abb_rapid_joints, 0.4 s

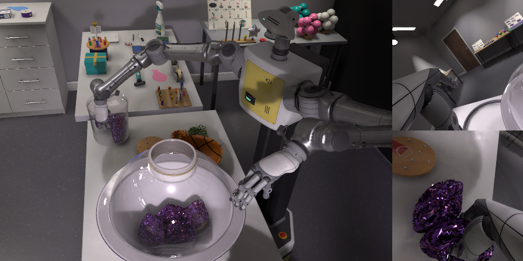R joints 50 70 -76 61 106 -58 -58, 558 -639 39, -31 -36 -88, 52 71 -47, 16, tips 15 29 135, 25 61 136, 6 61 135, -11 59 132. L joints 84 108 -70 109 -97 43 -148, 596 433 507, 38 0 -93, -93 0 -38, 104, tips 9 10 133, 25 -112 135, 6 -113 135, -11 -113 131. Torso joints 763. Base. Camera 1102 822 1204, -49 -62 -62, -81 59 5
T_ROB_R: MoveAbsJ [50.0,69.6,-75.6,61.2,106.3,-58.2,-57.7], vmax, fine, tool0;
T_ROB_R: g_MoveTo 15.6;
T_ROB_R: Set_thumb [15.0,29.1,134.8];
T_ROB_R: Set_index [25.1,60.9,136.1];
T_ROB_R: Set_middle [6.2,60.8,135.3];
T_ROB_R: Set_ring [-11.2,59.4,132.0];
T_ROB_L: MoveAbsJ [84.2,107.8,-70.3,108.9,-96.8,43.1,-147.5], vmax, fine, tool0;
T_ROB_L: g_MoveTo 103.7;
T_ROB_L: Set_thumb [8.8,9.9,133.1];
T_ROB_L: Set_index [24.9,-112.4,134.9];
T_ROB_L: Set_middle [6.5,-112.6,135.3];
T_ROB_L: Set_ring [-11.4,-113.2,131.3];
Set_torso [762.5];
Set_base [0.0,0.0,0.0];

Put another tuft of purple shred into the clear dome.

T_ROB_R: MoveAbsJ [50.1,70.0,-75.6,61.8,106.2,-58.4,-57.3], vmax, fine, tool0;
T_ROB_R: g_MoveTo 1.3;
T_ROB_R: Set_thumb [15.9,35.4,133.8];
T_ROB_R: Set_index [23.9,56.0,134.7];
T_ROB_R: Set_middle [6.1,58.3,134.6];
T_ROB_R: Set_ring [-11.2,56.7,130.8];
Set_base [0.1,0.0,0.0];
